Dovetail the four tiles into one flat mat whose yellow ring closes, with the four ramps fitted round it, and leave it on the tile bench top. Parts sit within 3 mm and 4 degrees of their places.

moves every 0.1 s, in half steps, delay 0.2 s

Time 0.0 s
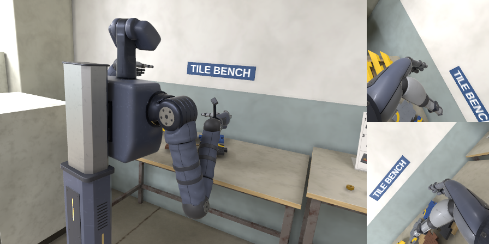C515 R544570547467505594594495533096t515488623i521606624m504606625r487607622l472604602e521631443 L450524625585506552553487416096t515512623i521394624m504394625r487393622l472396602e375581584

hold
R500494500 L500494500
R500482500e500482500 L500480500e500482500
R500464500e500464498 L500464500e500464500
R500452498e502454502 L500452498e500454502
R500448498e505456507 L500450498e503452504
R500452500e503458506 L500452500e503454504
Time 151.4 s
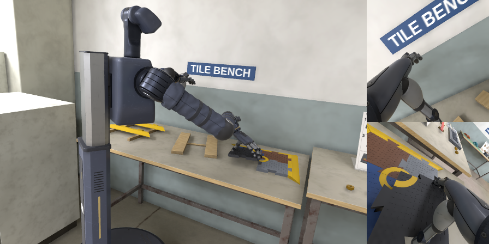C515 R595628564509600501582494443096t516472614i521618617m504621617r488625609l472611597e548576501 L515560661537587533458548423096t515536607i521370607m504370609r488369604l469375583e413540661

hold
Rr500492504
hold
R498496500
hold
R498500500499500496500
R498508498499500492500
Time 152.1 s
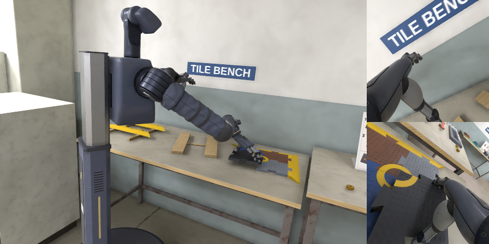C515 R595632564509600501582494443096t516472614i521618617m505621617r488625610l472611597e547578500 L515560661538587533458548423096t515536607i521370607m504370609r488369604l469375583e413540661

R496514499499500492500
R498514498
R498512500502500498500i499475507m500483504
R500506500
R498502500
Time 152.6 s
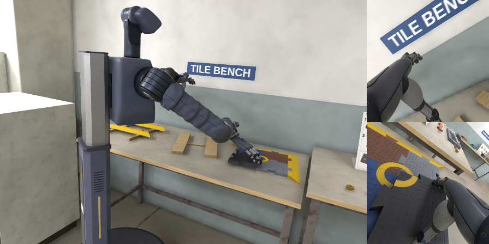C515 R594635563513599500581489443096t516472614i521617617m505621617r488625610l472611597e546579500 L515560661538587533458548423096t515536607i521370607m504370609r488369604l469375583e413540661

hold
R496498503
R496498503498500502500
R498498502497500505500t496515506i500474507m501482504r501492504
R500496500497500507500
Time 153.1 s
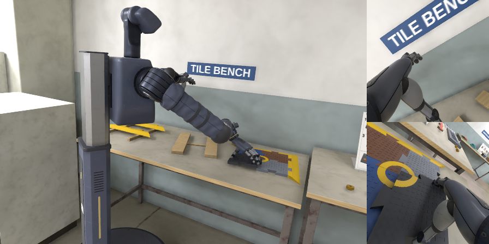C515 R594636564514599500581489443096t516472614i521617617m504621617r488625610l472611597e545580501 L515560661538587533458548423096t515536607i521370607m504370609r488369604l469375583e413540661

R500496500499500508500
R500498500501500506500
R502500500503500506500
hold
R500498500503500504500
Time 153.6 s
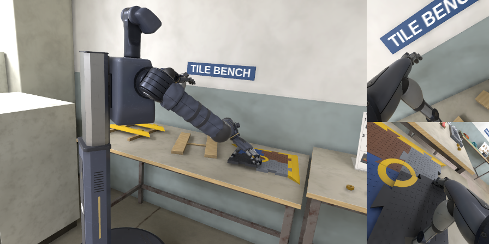C515 R594636564508600499582493443096t516472614i521617617m505620617r488625610l472611597e545579502 L515560661538587533458548423096t515536607i521370607m504370609r488369604l469375583e413540661

R500500500503500504500
hold
hold
R500502500
hold
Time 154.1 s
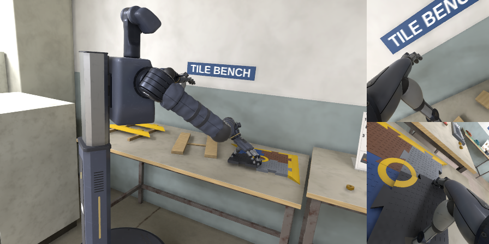C515 R594636564505600500582496443096t516472614i521617617m505620617r489625610l472611597e546579502 L515560661538587533458548423096t515536607i521370607m504370609r488369604l469375583e413540661

hold
R500498500500500500500
hold
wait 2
R500498498502500502500t498516507i500477507m500485504r500494503
R500502498503500504500t499506503i500490504m500493502r500497502
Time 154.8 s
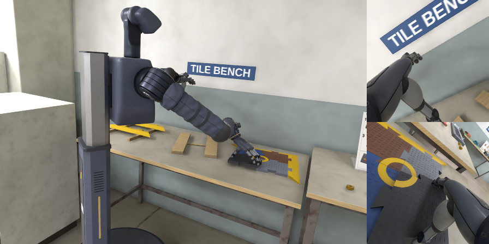C515 R594636564506600499582495443096t516472614i521617617m505620617r489625610l472611597e545579502 L515560661537587533458548423096t515536607i521370607m504370609r488369604l469375583e413540661

R500504498503502504500t500499500i500501500m500501500r500501500
R500504498502504502500t499498499i500501499m500502499r500501499l500502499
R501502496t499496497i500502498m500502498r500502498l500503497
R499502496500504502500t500496496i500503497m499503497r500503496l500504496
Rt500494494i500511491m499507493r500504496l499508492
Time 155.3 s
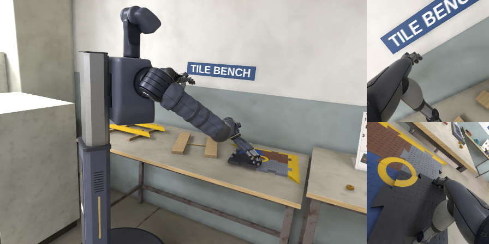C515 R594636564505600500581496442096t516471613i521620616m505623616r489627609l472611597e545579502 L515560661538587533458548423096t515536607i521370607m504370609r488369604l469375583e413540661

Rm499507493r499503497l497512488
Ri500506495l498509491
Rt500499499
hold
hold
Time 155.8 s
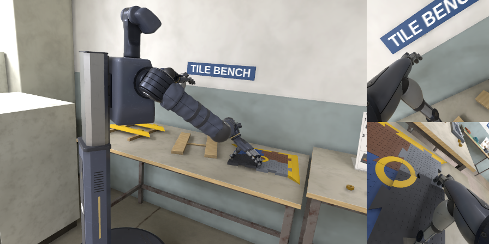C515 R594637563504600500580497440096t515464607i522630607m504630608r488631604l470624584e545579502 L515560661538587533458548423096t515536607i521370607m504370609r488369604l469375583e413540661

R498488514505502503500m500499501
R497476531507502507500
R496474551512500512500
R494482564514500514500
R493488560512500512500
R495494543509500509500
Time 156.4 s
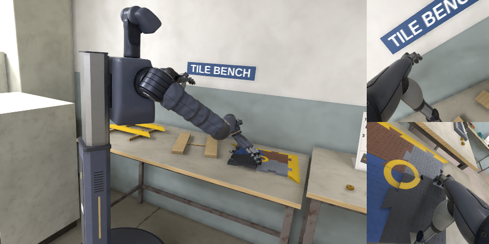C515 R593633570499600506580504440096t515464606i522630607m504630608r488631604l469625583e545577507 L515560661538587533458548423096t515536607i521370607m504370609r488369604l469375583e413540661

R499500520
R499506506502500502500
R500508498
R500510498
R500510500
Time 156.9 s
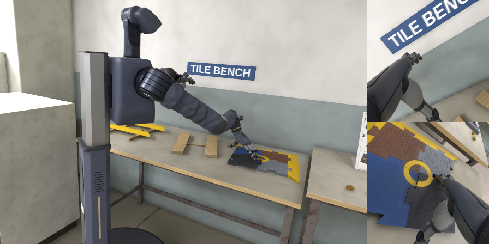C515 R592632580492599512579514440096t515464606i522630607m504630608r488631604l469625583e543575515 L515560661538587533458548423096t515536607i521370607m504370609r488369604l469375583e413540661

R500510500
R500508500
R500508500
R500506500
hold
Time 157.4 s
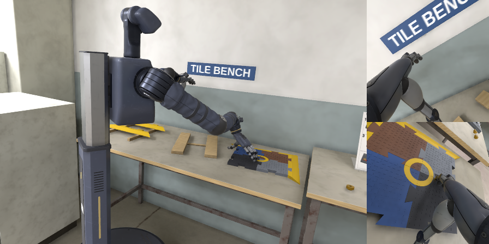C515 R592634579492599513579514440096t515464606i522630607m504630608r488631604l469625583e543576515 L515560661538587533458548423096t515536607i521370607m504370609r488369604l469375583e413540661

hold
R499478496500498500500 L485510510t500493506i500509507m500508507r500508508l503507508
R499452492500496498500 L465522524498500502500t500488510i500513510m500512510r500512510l503510511
R497436482500488490500e528490455 L444534541495500505500t500489509i500513510m500512510r500512510l502510511
R491436469497478482500 L429542551495500505500t500492505i500512508m500513508r500513509l501511509
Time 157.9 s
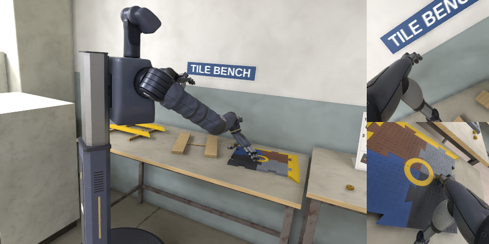C515 R592633579493599512579513441096t515464606i522630607m504630608r488631604l469625583e543576514 L514561662538587533458548423096t515535608i521372609m504372610r488371606l470376585e412540660

R486442460497474478500 L420546557494498503500t500495503i500512508m500513508r500513508l500511509
R485450458496472476500 L418548557495498505500t500496502i500512506m500513505r500514505l500511507
R487452455498472474500 L418550559495500505500t500496502i500512504m500512502r500514502l500510506
R489452457500472474500 L418550559495500505500t500494503i500511502m500512500r500511501l500507504
R487452455500472474500 L416550557493500505500t500492504i500510501m500513500r500513500
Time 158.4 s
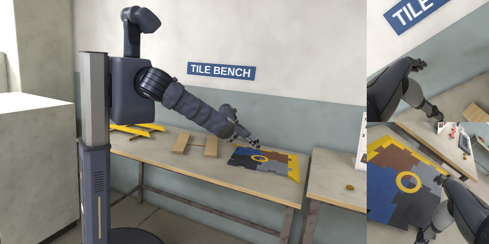C515 R590617571507599510590497456096t515464606i522630607m504630608r488631604l469625583e549575498 L496572675534590529457542420096t515521618i521393623m504393625r488393621l472395601e388535654

R487452455502472473500e516480419 L415552552493500505500t500490504i500511500m500511500r500506500l500502501
R487454455504472475500 L411554540493498505500t500489503i500505500m500506500r500505500l501502501
R489454455506472475500 L409554524495498505500t500490502i500504500m500503501r500504500e455478460
R489456457507474477500 L406554504497498505500t500491501i500502500
R490460461507476479500 L405554486501500504500t500496501i500501500r500502500l500504502
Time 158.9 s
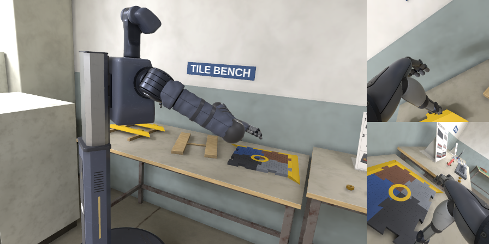C515 R587604560529594515595474481096t515464606i522630607m504630608r488631604l469625583e553571476 L473586689529593523455535418083t515508624i521410625m504411625r488408621l472402606e372526643

R491468471506482485500 L406554470503500504500t500490501i500505500m500503499l500507503
R495480479505488491500 L411554459503498504500t500498500i500501500m500500499l499500500
R498490490503494495500 L414552455501498506500t500499499l500503501
L414552453499500506500t500500499
L412550451495500507500t500498499
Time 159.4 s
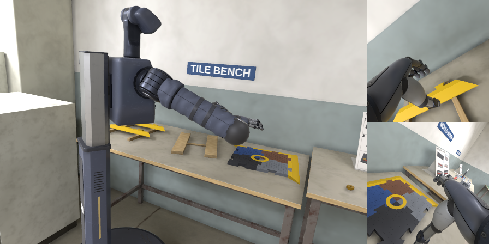C515 R585595551540587527591459497096t515464606i522630607m504630608r488631604l469625583e552566458 L448601685526594524455534418068t515496625i521414625m504413625r488411621l472408608e360522631

L413550451489500508500t500494500i500503500m500502500
L418546454487498506500t501481500i499510500m500505500
L427542461484498504500t500499500i500499500m500499500
L445534470486500504500
L463524481488500504500
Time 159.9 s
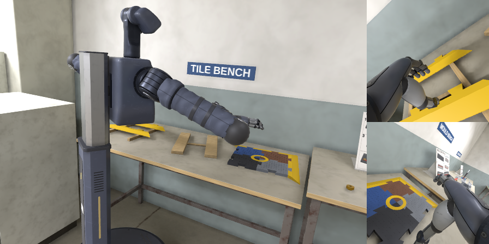C515 R585594551541587528591458498096t515464606i522630607m504630608r488631604l469625583e552566457 L424614673520596519453526416060t515490625i521417626m504414625r488411621l473412609e349522615

L480512491t500504500m500499500
L493502497498500500500
hold
hold
hold
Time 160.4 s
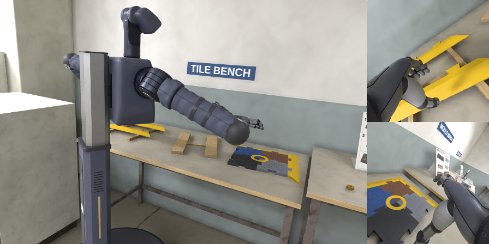C515 R585594551541587528591458498096t515464606i522630607m504630608r488631604l469625583e552566457 L415620668518598511453518414067t515494624i521412625m504412625r488411621l473412609e347522610

hold
hold
L502500500
hold
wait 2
L500514500
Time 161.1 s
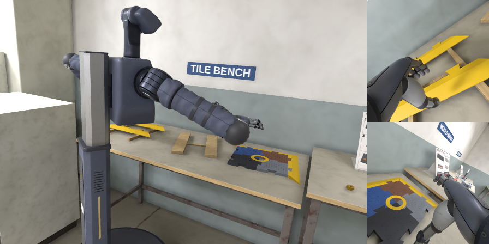C515 R585594551541587528591458498096t515464606i522630607m504630608r488631604l469625583e552566457 L415620668518598511453519414067t515494624i521412625m504412625r488411621l473412609e347522610

L500530500
L500538500
L500540500
L500534500
L500526500
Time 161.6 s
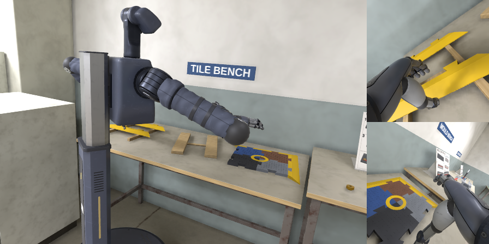C515 R585594551541587528591458498096t515464606i522630607m504630608r488631604l469625583e552566457 L416626668518598511453519414067t515494624i521412625m504412625r488411621l473412609e347527611

L500518498
L500514498
L500508500
hold
hold
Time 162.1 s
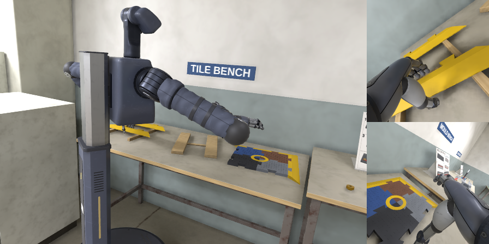C515 R585594551541587528591458498096t515464606i522630607m504630608r488631604l469625583e552566457 L416632668518598511453519414067t515494624i521412625m504412625r488411621l473412609e347533612

hold
Lt500495500i500505500m500505500r500505500l500503500
Ll500503500
Lt500495500i500505500m500505500r500505500l499501499
Lt500496500i500505500m500505500r500505500l499498499
Lt500496500i500505500m500505500r500505500l499497498
Lt500496500i500501500m500505500r500505500l499494498
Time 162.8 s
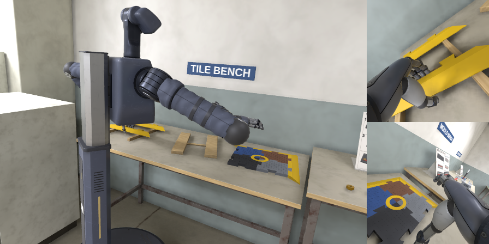C515 R585594551541587528591458498096t515464606i522630607m504630608r488631604l469625583e552566457 L416632668518598511453519414058t515490624i521417625m504416625r488416621l474418611e347533612

Lt500499500m499500500r499500500l499491498
Lt500491499i500504499m500501500r500501500l499492498
Lt501483498i499509499m500503499r500502500l499495499
Lt501478497i499512499m500506499
Lr500503500
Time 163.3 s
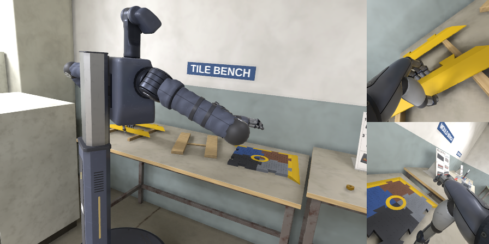C515 R585594551541587528591458498096t515464606i522630607m504630608r488631604l469625583e552566457 L416632668518598511453519414053t515487624i521419625m504419625r487419622l473412610e347533612

Lt501478496i500513498m500508499r500504500l500501500
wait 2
L500498500m500507499l500501500
L502496500
L502492500
L502490500l500501500
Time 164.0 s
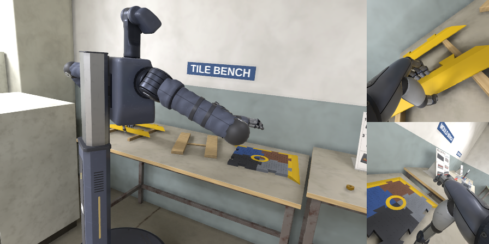C515 R585594551541587528591458498096t515464606i522630607m504630608r488631604l469625583e552566457 L416632668518598511453518414050t515486624i521421625m504420625r487420622l472412609e347533612

L500486498
L500482498
L500472500
L502464500
L508452497500502500500
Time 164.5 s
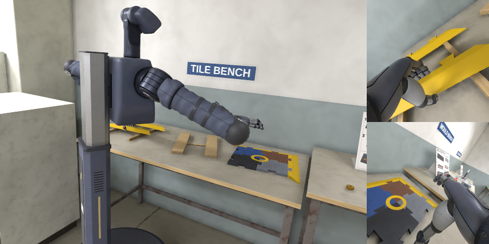C515 R585594551541587528591458498096t515464606i522630607m504630608r488631604l469625583e552566457 L416629668518598511453518414050t515486624i521421625m504421625r487420622l472413609e347531612

L515444492500506500500
L545454479500516500500
L578470466500526500500
R500500500 L597482459500530500500
L599488458500532500500
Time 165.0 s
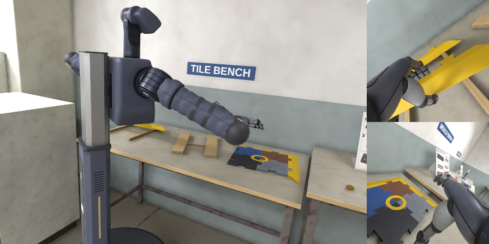C515 R585594551541587528591458498096t515464606i522630607m504630608r488631604l469625583e552566457 L423617664519598510446518418050t515486624i521421625m504421625r487420622l472413609e348520612

L599488458500534500500
L599488457500532498500
L601488456500532498500
L601488458502532500500
L601490456500532500500
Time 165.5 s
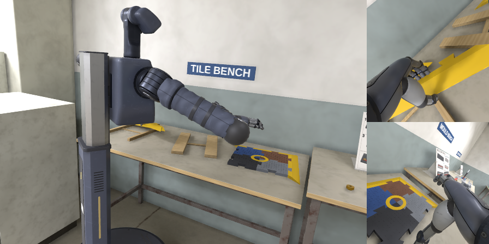C515 R585594551541587528591458498096t515464606i522630607m504630608r488631604l469625583e552566457 L449614652521598503424518437050t515486624i521421625m504421625r487420622l472413609e358519629

L599492457500532500500
L599492457500532500500
L601492456500532498500
L601492458500532498500
L601494458502534500500
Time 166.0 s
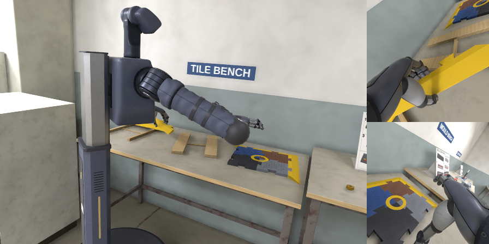C515 R585594551541587528591458498096t515464606i522630607m504630608r488631604l469625583e552566457 L476612640520598497409518462050t515486624i521421625m504421625r487420622l472413609e374527646

L601496458502534500500
L601496456500532498500
L601498456500532498500
L601500456502532500500t499478496r501504499l500501500
L599500457502532500500e608534516
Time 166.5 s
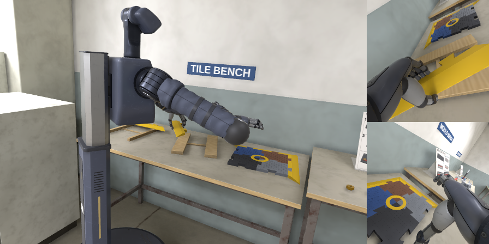C515 R585594551541587528591458498096t515464606i522630607m504630608r488631604l469625583e552566457 L503612628519598491402518491050t515486624i521421625m504421625r487420622l472413609e395544656

L599502457500532498500e611518511
L601502458500532498500e612512505
L601504458502530500500
L599504457502526500500
L599506457500522498500
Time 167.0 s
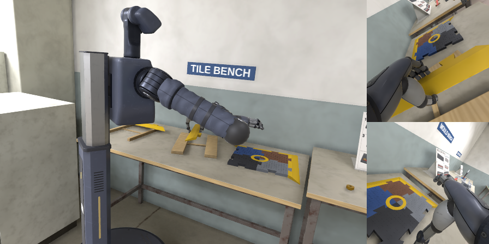C515 R585594551541587528591458498096t515464606i522630607m504630608r488631604l469625583e552566457 L530613616515598486404518521050t514486624i521421625m504421625r488420622l472414609e424553659

L599508457500516498500
L599508457500510498500
L599508457500506500500
L597510457e597512447
L595516459502500498500e590512442
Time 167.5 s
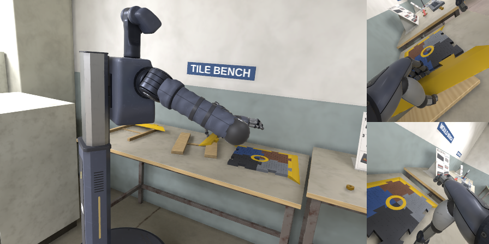C515 R585594551541587528591458498096t515464606i522630607m504630608r488631604l469625583e552566457 L556615604513598483409518537050t514486624i521421625m504421625r488420622l472414609e453557652

L586528465e577518438
L555548477
L523562490
L502558502
L499538504t501477496m501507498r500503499l500501500
